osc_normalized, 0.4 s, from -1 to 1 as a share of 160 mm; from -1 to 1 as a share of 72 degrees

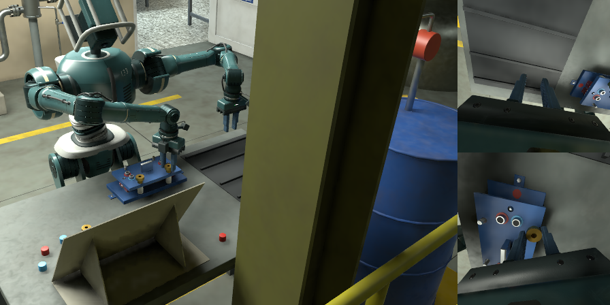R 350 101 84, 0 -1 -100, 91 42 0, 31. L 358 382 168, -1 0 -100, -1 -100 0, 30. Base. Camera 1640 -743 1041, -65 57 -50, 63 77 6

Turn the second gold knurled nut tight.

[0.003, -0.001, -0.005, 0.000, 0.001, 0.486, 0.20, 0.000, 0.000, 0.000, 0.000, 0.000, 0.000, 0.45, 0.000, 0.000, 0.000]
